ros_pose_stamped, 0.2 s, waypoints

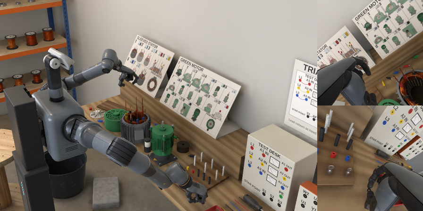R 486 -509 20, -1 -1 -100, 89 -46 0, 0, tips 17 34 108, 25 56 109, 6 44 67, -13 41 60. L 546 260 289, -1 0 -100, -99 -11 1, 28, tips 17 -16 108, 27 -78 109, 6 -44 75, -13 -40 66. Base. Camera -402 -1595 1292, 46 74 -48, 85 -53 0
right_pose: {position: {x: 0.4858, y: -0.5088, z: 0.0204}, orientation: {x: 0.856, y: 0.517, z: -0.005, w: 0.001}}
right_gripper: {position: 0.0000}
right_thumb: {thumb_x: 0.0171, thumb_y: 0.0339, thumb_z: 0.1077}
right_index: {index_x: 0.0247, index_y: 0.0558, index_z: 0.1092}
right_middle: {middle_x: 0.0056, middle_y: 0.0437, middle_z: 0.0668}
right_ring: {ring_x: -0.0133, ring_y: 0.0409, ring_z: 0.0596}
left_pose: {position: {x: 0.5462, y: 0.2598, z: 0.2893}, orientation: {x: 0.744, y: -0.668, z: -0.002, w: 0.002}}
left_gripper: {position: 0.0284}
left_thumb: {thumb_x: 0.0169, thumb_y: -0.0157, thumb_z: 0.1077}
left_index: {index_x: 0.0268, index_y: -0.0775, index_z: 0.1094}
left_middle: {middle_x: 0.0056, middle_y: -0.0437, middle_z: 0.0746}
left_ring: {ring_x: -0.0131, ring_y: -0.0405, ring_z: 0.0663}
base: {forward: 0.0000, left: 0.0000, turn_left: 0.000}

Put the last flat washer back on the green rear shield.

right_pose: {position: {x: 0.4859, y: -0.5088, z: 0.0292}, orientation: {x: 0.856, y: 0.518, z: -0.005, w: 0.001}}
right_thumb: {thumb_x: 0.0181, thumb_y: 0.0378, thumb_z: 0.1062}
right_index: {index_x: 0.0248, index_y: 0.0521, index_z: 0.1077}
right_middle: {middle_x: 0.0056, middle_y: 0.0447, middle_z: 0.0648}
right_ring: {ring_x: -0.0133, ring_y: 0.0419, ring_z: 0.0576}
left_pose: {position: {x: 0.5462, y: 0.2597, z: 0.2892}, orientation: {x: 0.744, y: -0.668, z: -0.002, w: 0.002}}
left_gripper: {position: 0.0286}
left_thumb: {thumb_x: 0.0170, thumb_y: -0.0157, thumb_z: 0.1077}
left_index: {index_x: 0.0269, index_y: -0.0779, index_z: 0.1093}
left_middle: {middle_x: 0.0056, middle_y: -0.0439, middle_z: 0.0744}
left_ring: {ring_x: -0.0133, ring_y: -0.0406, ring_z: 0.0660}
